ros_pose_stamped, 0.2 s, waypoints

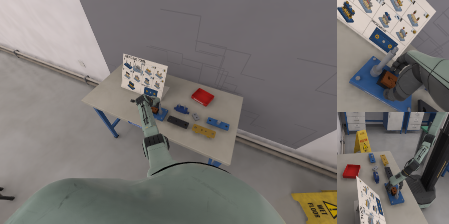R 613 467 848, 0 0 -100, 100 7 0, 62, tips 19 16 149, 31 96 150, 8 96 150, -13 49 80. Base. Camera 94 36 1713, 51 29 -81, 49 -87 0
pose: {position: {x: 0.6127, y: 0.4669, z: 0.8483}, orientation: {x: 0.680, y: 0.733, z: 0.000, w: 0.000}}
gripper: {position: 0.0616}
thumb: {thumb_x: 0.0195, thumb_y: 0.0157, thumb_z: 0.1486}
index: {index_x: 0.0306, index_y: 0.0963, index_z: 0.1498}
middle: {middle_x: 0.0085, middle_y: 0.0965, middle_z: 0.1500}
ring: {ring_x: -0.0134, ring_y: 0.0487, ring_z: 0.0796}
base: {forward: 0.0000, left: 0.0000, turn_left: 0.000}

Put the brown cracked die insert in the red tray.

pose: {position: {x: 0.6127, y: 0.4668, z: 0.8483}, orientation: {x: 0.680, y: 0.733, z: 0.000, w: 0.000}}
gripper: {position: 0.0536}
thumb: {thumb_x: 0.0195, thumb_y: 0.0201, thumb_z: 0.1486}
index: {index_x: 0.0306, index_y: 0.0915, index_z: 0.1498}
middle: {middle_x: 0.0085, middle_y: 0.0916, middle_z: 0.1500}
ring: {ring_x: -0.0133, ring_y: 0.0487, ring_z: 0.0797}
